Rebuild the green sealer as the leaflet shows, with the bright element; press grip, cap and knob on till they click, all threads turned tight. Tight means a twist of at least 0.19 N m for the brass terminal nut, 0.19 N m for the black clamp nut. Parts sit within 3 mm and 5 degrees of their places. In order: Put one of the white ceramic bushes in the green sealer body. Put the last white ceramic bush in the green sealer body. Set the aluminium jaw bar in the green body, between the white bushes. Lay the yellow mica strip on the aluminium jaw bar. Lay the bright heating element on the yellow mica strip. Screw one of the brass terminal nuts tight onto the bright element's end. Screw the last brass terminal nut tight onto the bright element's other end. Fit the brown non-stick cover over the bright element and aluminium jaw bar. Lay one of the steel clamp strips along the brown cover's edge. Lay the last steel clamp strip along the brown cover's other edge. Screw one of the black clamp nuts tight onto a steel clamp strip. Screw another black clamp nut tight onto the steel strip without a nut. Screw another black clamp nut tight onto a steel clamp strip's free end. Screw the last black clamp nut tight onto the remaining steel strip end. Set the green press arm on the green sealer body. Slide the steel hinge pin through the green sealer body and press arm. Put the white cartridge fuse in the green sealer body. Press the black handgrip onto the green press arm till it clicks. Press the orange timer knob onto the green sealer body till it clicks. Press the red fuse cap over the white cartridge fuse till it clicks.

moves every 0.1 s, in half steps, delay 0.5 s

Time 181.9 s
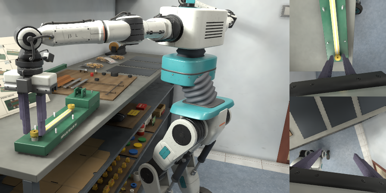C518 R560560728500600500572500569128e630518717 L428593442500600501599500485034e490521482

L502450549
L503454575
L503464595500502500500
L503474607500502498540
L502480612502502498540
L503484614502500500540
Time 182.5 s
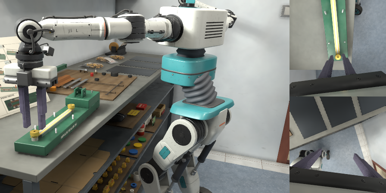C518 R560560728500600500572500569128e630518717 L428587444500600501599500486034e492519482

L503488614502500500540
L501492614502502500540
L497496615504502499540
L497498615504500499524
L497498615
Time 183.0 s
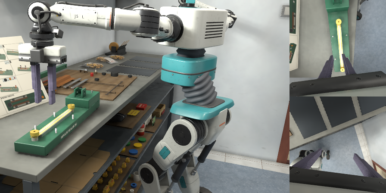C518 R560560728500600500572500569128e630518717 L428578470500600499599500485034e502514479

L494498613502502500500
L492500614
L490504612
L488504611
L486504611502502500500
